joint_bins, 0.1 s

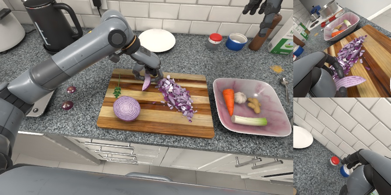R joints 51 80 -24 121 73 -87 50, 567 -265 264, 0 0 -100, 100 0 0, 96, tips 17 -13 122, 29 106 124, 6 107 125, -18 107 121. L joints 42 46 -36 120 83 -80 -15, 474 39 66, -10 4 -99, -13 99 5, 9, tips 17 -28 108, 25 -62 108, 6 -45 63, -14 -43 57. Torso joints 656. Camera 120 7 488, 55 6 -84, 10 -99 0

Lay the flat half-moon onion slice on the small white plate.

128 128 128 128 128 128 128 255 128 128 128 128 128 128 128 128 128 128 128 128 131 126 126 123 118 132 140 7 128 128 128 128 128 128 128 128 128 128 128 128 128
